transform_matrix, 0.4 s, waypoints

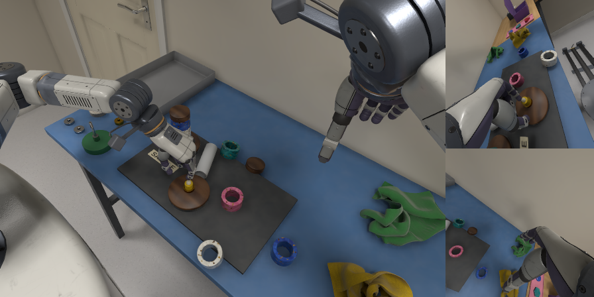R 458 -183 406, 0 0 -100, 100 0 0, 96, tips 15 -12 123, 21 106 124, 4 106 125, -13 107 122, -28 104 102. L 407 118 90, -1 0 -100, -37 93 1, 22, tips 15 -21 124, 15 -72 125, 7 -44 74, -10 -40 66, -21 -39 60. Camera 119 -219 675, 54 39 -74, 63 -78 5
right matrix: 0.001 1.000 0.000 0.458 1.000 -0.001 0.001 -0.183 0.001 0.000 -1.000 0.406; gripper: 0.096; thumb: 0.015 -0.012 0.123; index: 0.021 0.106 0.124; middle: 0.004 0.106 0.125; ring: -0.013 0.107 0.122; little: -0.028 0.104 0.102
left matrix: -0.928 -0.373 -0.005 0.407 -0.373 0.928 0.004 0.118 0.004 0.005 -1.000 0.090; gripper: 0.022; thumb: 0.015 -0.021 0.124; index: 0.015 -0.072 0.125; middle: 0.007 -0.044 0.074; ring: -0.010 -0.040 0.066; little: -0.021 -0.039 0.060

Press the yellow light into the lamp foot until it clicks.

left matrix: -0.931 -0.365 0.007 0.406 -0.365 0.931 0.003 0.118 -0.008 0.000 -1.000 0.087; ring: -0.010 -0.040 0.065
